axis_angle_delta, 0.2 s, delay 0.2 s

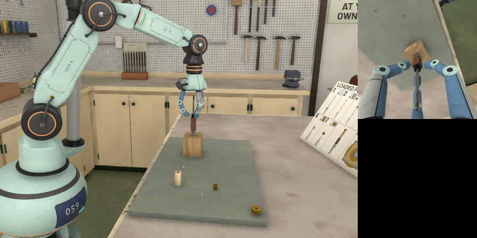R 371 347 1102, 0 -2 -100, -69 72 -2, 32, tips 0 -25 146, 21 12 147, -20 11 146. Base. Camera 753 -739 1397, -36 89 -27, 93 38 0

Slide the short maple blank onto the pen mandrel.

position: 0.0 0.0 0.7; gripper: 3.6; thumb: 0.0 -0.1 0.0; index: 0.2 0.1 0.0; middle: -0.2 0.1 0.0
base: 0.0 0.0 0.0
